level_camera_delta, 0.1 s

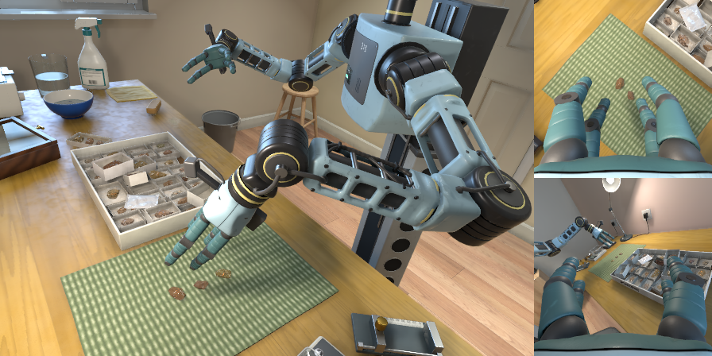R -134 283 999, -10 13 -99, -92 36 14, 112, tips 19 -66 131, 19 66 131, -19 66 131, -19 -66 131. L -72 396 424, -51 85 12, 23 0 97, 68, tips 19 34 139, 19 -51 137, -19 -28 140, -19 29 141. Camera 531, 5 53 85, 99 -10 0

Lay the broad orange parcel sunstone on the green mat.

R500500500500500500500 L522469495501493506509t500507499i500496499m500497500r500502500
